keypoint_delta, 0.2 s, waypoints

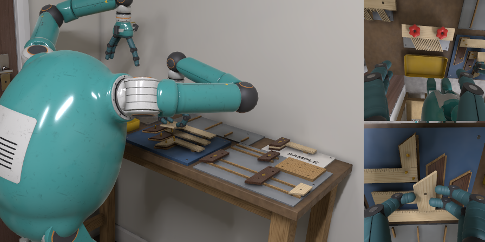R -1 589 1575, -2 100 1, -80 -2 60, 29, tips 0 -25 130, 12 27 132, -12 15 128. L -210 403 1793, 0 100 0, 79 0 -61, 126, tips 0 75 145, 12 -74 147, -12 -74 147. Base. Camera 640, 2 34 94, 100 -5 0

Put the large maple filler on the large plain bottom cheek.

R466499536487500510511500492t500507496i500487495m500500500 L500500500500500500500500500
